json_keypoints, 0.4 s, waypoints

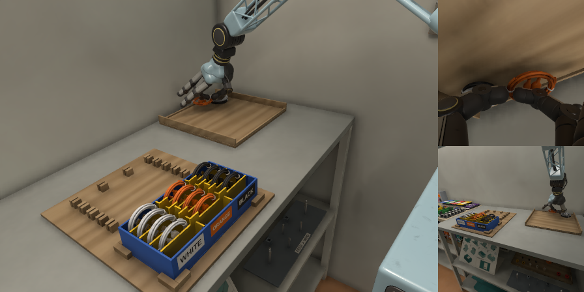R 964 -324 910, 44 -5 -90, 42 90 15, 5, tips 0 -16 158, 30 115 165, 0 13 160, -30 112 167. Base. Camera 136 476 1339, 62 -62 -49, -73 -68 -5
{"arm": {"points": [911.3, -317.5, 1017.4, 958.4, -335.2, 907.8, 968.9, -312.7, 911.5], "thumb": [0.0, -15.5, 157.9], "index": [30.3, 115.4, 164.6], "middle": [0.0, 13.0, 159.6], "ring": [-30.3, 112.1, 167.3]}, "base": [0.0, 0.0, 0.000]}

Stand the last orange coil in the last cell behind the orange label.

{"arm": {"points": [881.3, -310.4, 1111.8, 926.0, -333.0, 1002.3, 937.2, -316.7, 1005.3], "thumb": [0.0, -11.9, 155.6], "index": [30.3, 104.1, 171.7], "middle": [0.0, 6.9, 157.1], "ring": [-30.3, 109.8, 169.2]}}
